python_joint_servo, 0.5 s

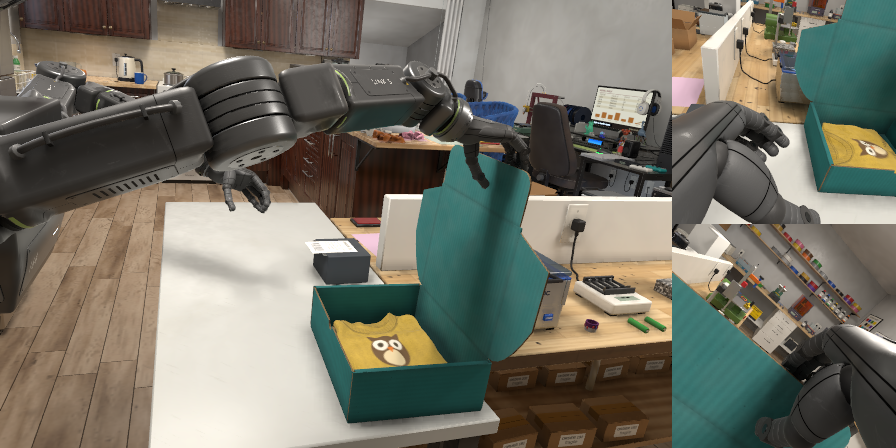R joints 112 3 -114 43 72 -45 58, 779 -38 1149, 45 -1 -89, 89 -2 45, 36, tips 12 16 104, 17 64 105, 4 64 105, -10 64 102, -23 65 92. L joints 41 105 -53 134 82 -15 72, 430 274 1002, 20 -74 -64, -97 -26 0, 59, tips 12 -4 105, 18 -75 106, 3 -75 105, -11 -75 102, -23 -76 91. Torso joints 672. Base. Camera 310 -720 1302, 28 91 -31, 96 -27 9
right.servo_j([1.961, 0.047, -1.993, 0.745, 1.255, -0.790, 1.012])
right.gripper.move(0.036)
right.move_thumb(0.012, 0.016, 0.104)
right.move_index(0.017, 0.064, 0.105)
right.move_middle(0.004, 0.064, 0.105)
right.move_ring(-0.010, 0.064, 0.102)
right.move_little(-0.023, 0.065, 0.092)
left.servo_j([0.712, 1.831, -0.924, 2.339, 1.437, -0.267, 1.261])
left.gripper.move(0.059)
left.move_thumb(0.012, -0.004, 0.105)
left.move_index(0.018, -0.075, 0.106)
left.move_middle(0.003, -0.075, 0.105)
left.move_ring(-0.011, -0.075, 0.102)
left.move_little(-0.023, -0.076, 0.091)
torso.move(0.672)
base.move(0.000, 0.000, 0.000)

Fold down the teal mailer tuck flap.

right.servo_j([1.963, 0.051, -1.994, 0.754, 1.251, -0.791, 1.018])
right.gripper.move(0.023)
right.move_thumb(0.013, 0.022, 0.104)
right.move_index(0.017, 0.060, 0.105)
right.move_middle(0.004, 0.060, 0.105)
right.move_ring(-0.010, 0.061, 0.102)
right.move_little(-0.023, 0.062, 0.092)
left.move_little(-0.023, -0.077, 0.091)
